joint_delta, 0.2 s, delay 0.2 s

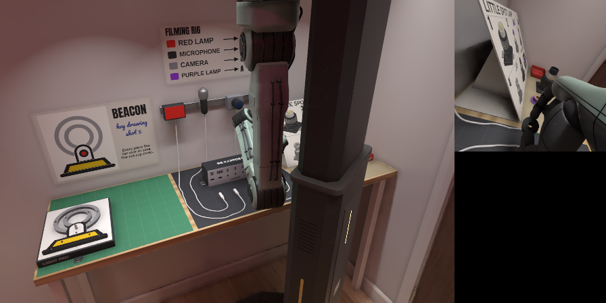R joints 44 -10 125 -44 -95 82, 244 -364 897, 11 -28 -95, -68 -72 13, 13, tips 23 34 129, 23 77 131, 8 54 76, -13 52 67. Torso joints 678. Base. Camera -313 674 1493, 55 -70 -45, -80 -60 -3

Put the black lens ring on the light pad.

R349511510503439525487t500502498i501495498m500500500r500500500
